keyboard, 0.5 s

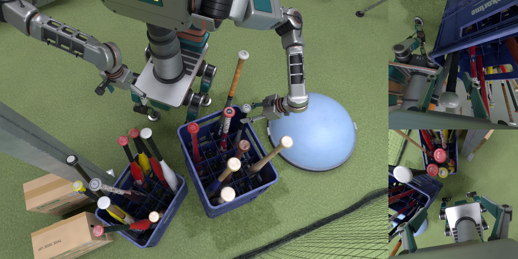R -312 942 545, 0 100 0, -93 0 38, 144. L 203 1146 554, -69 71 12, -25 -8 -96, 58. Camera 1837, -4 92 39, 100 4 0

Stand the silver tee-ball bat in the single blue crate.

L> a11 f10 w1
